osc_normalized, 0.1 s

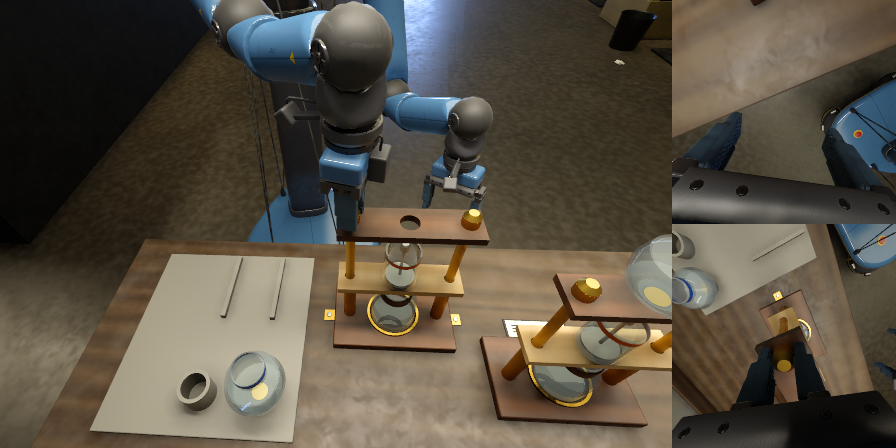R 694 43 293, 0 0 -100, -89 45 0, 25. L 521 300 79, 9 0 -100, -71 -70 -6, 94. Base. Camera 1035 -22 648, -67 9 -74, 15 99 -2

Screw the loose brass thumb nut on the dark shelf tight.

[-0.002, 0.000, -0.001, 0.001, 0.000, -0.332, 0.69, 0.000, 0.000, 0.000, 0.000, 0.000, 0.000, -1.00, 0.000, 0.000, 0.000]
